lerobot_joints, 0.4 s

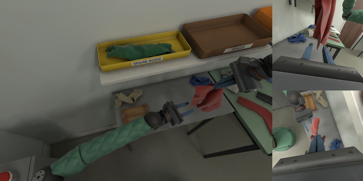R joints 90 57 -64 126 99 -82 -16, 632 -164 309, 26 41 -87, 97 -11 24, 2. L joints 64 44 -77 124 88 -12 -17, 627 -96 131, 15 -98 -10, -99 -15 -1, 34. Torso joints 504. Base. Camera 417 211 748, 52 -9 -85, -21 -98 -3
{"right_j1.pos": 90.3, "right_j2.pos": 57.1, "right_j3.pos": -64.3, "right_j4.pos": 126.3, "right_j5.pos": 98.6, "right_j6.pos": -82.3, "right_j7.pos": -15.6, "right_grip.pos": 2, "left_j1.pos": 64.2, "left_j2.pos": 43.6, "left_j3.pos": -77.5, "left_j4.pos": 124.4, "left_j5.pos": 88.2, "left_j6.pos": -11.6, "left_j7.pos": -17.4, "left_grip.pos": 31, "t1.pos": 504.4, "forward.pos": 0.0, "left.pos": 0.0, "turn_left.pos": 0.0}

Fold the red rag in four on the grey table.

{"right_j1.pos": 90.3, "right_j2.pos": 57.1, "right_j3.pos": -64.3, "right_j4.pos": 126.4, "right_j5.pos": 98.5, "right_j6.pos": -82.3, "right_j7.pos": -15.5, "right_grip.pos": 0, "left_j1.pos": 64.6, "left_j2.pos": 41.8, "left_j3.pos": -78.2, "left_j4.pos": 123.4, "left_j5.pos": 83.3, "left_j6.pos": -11.4, "left_j7.pos": -12.9, "left_grip.pos": 31, "t1.pos": 505.0, "forward.pos": -0.1, "left.pos": 0.0, "turn_left.pos": 0.0}
